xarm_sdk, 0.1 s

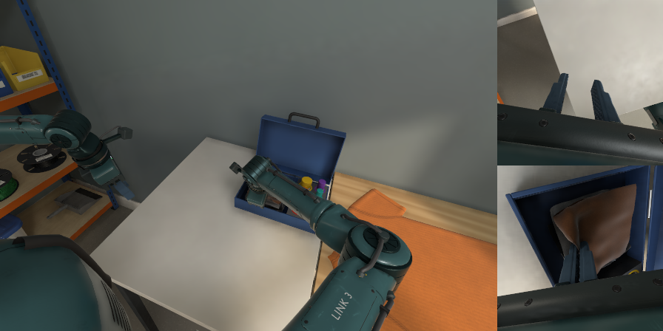R 600 -120 39, 47 -1 -88, 88 -1 47, 4. L 388 200 137, 23 -13 -97, -51 -86 -1, 35. Base. Camera 78 -235 605, 73 24 -64, 35 -93 5
right.set_servo_cartesian([599.6, -120.1, 39.1, 151.7, 0.3, 89.1])
right.set_gripper_position(32)
left.set_servo_cartesian([387.5, 200.4, 137.3, -179.6, -15.1, -31.1])
left.set_gripper_position(270)
base.move(0.0, 0.0, 0.0)

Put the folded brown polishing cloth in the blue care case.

right.set_servo_cartesian([599.7, -120.0, 39.4, 151.7, 0.3, 89.2])
right.set_gripper_position(118)
left.set_servo_cartesian([387.5, 200.2, 137.1, -179.6, -15.1, -31.1])
base.move(-0.1, 0.2, 0.0)
